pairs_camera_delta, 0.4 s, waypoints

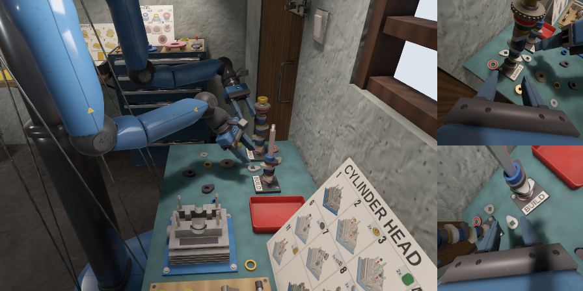R 97 26 890, 61 65 45, -40 75 -53, 43. L 106 -116 1029, 39 89 -22, -87 28 -41, 50. Base. Camera 589, -2 -84 -54

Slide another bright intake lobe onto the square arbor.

R: position x=+20 y=+1 z=+21 rotation rx=-20.1 ry=-14.9 rz=-15.3 | L: position x=+0 y=+0 z=+0 rotation rx=+0.1 ry=+0.0 rz=+0.1 | base forward=+0 left=+0 turn_left=+0.0
